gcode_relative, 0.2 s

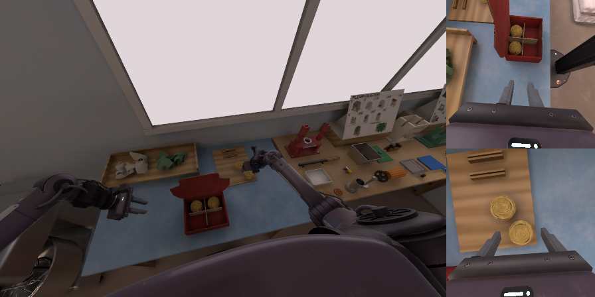R 550 -314 82, 31 -3 -95, -8 -100 0, 86. L 422 242 224, -4 -50 -87, -100 9 0, 28. Base. Head -16 50. Camera 130 -21 862, 61 -18 -77, -27 -96 0

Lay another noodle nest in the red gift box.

T1 G91 G1 X-0.3 Y-0.2 Z-4.8
